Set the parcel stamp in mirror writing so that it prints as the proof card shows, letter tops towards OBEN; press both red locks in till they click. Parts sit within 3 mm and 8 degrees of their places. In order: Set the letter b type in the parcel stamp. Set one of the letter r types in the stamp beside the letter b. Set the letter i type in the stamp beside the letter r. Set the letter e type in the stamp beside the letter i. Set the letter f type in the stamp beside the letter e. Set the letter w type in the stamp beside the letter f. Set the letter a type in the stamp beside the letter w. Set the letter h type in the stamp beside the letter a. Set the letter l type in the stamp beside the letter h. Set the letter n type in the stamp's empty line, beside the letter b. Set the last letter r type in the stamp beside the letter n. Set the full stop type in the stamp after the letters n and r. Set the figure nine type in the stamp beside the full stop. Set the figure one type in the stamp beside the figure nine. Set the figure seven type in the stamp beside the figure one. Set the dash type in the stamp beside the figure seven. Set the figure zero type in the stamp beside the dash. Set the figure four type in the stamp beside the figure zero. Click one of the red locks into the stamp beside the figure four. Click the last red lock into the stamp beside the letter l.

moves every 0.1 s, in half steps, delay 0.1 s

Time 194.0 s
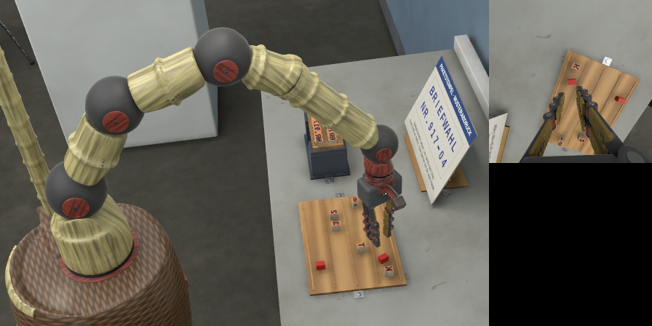C539 R540822563501600501411501455026e464681552

R500518488
R499510496
hold
hold
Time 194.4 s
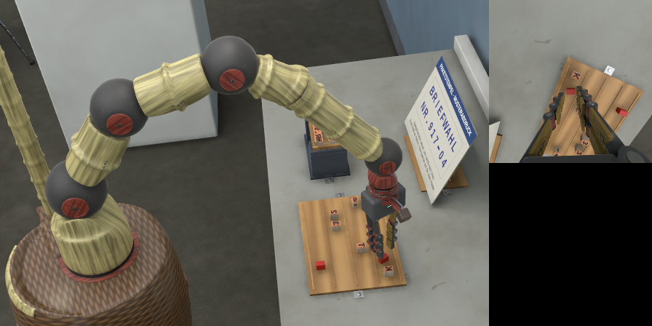C539 R541826560501600500411501454026e465683551

hold
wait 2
R497498504
hold
hold
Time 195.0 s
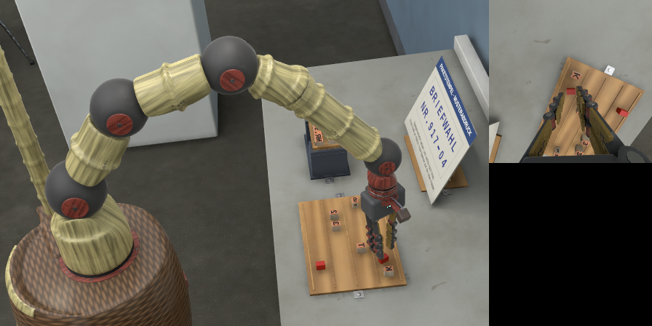C539 R540826561501600500411501454026e465683551

R498496502
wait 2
R496508499500498500500
R496520499
R496524499
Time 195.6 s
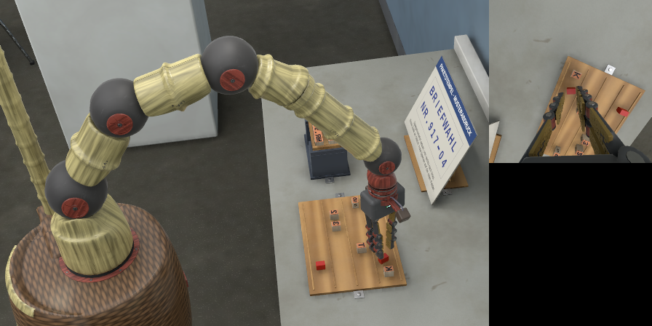C539 R540827561501600500412500453026e466684551

R498518500
R498510500
R496504499
R498500502
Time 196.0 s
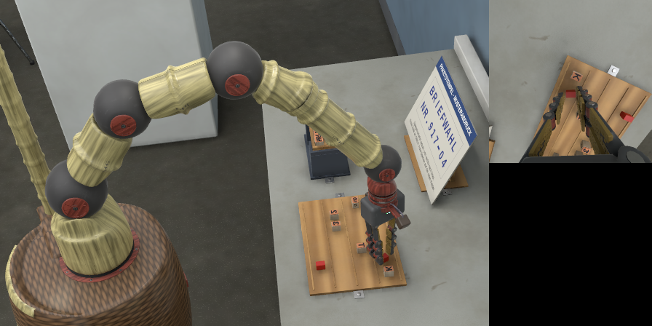C539 R540831561500600500412500453026e467686552

hold
hold
R498496500
hold
R498496500500500498487
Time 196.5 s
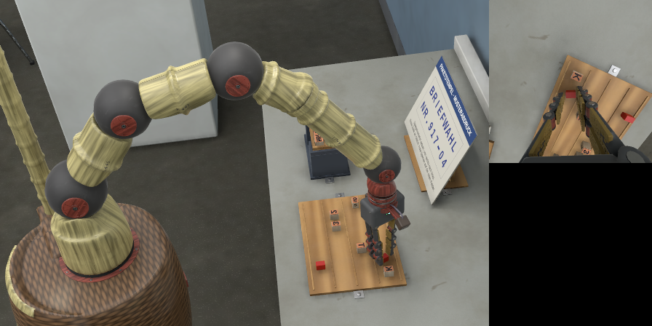C539 R540832561501600500412500453026e467687552

hold
hold
hold
hold
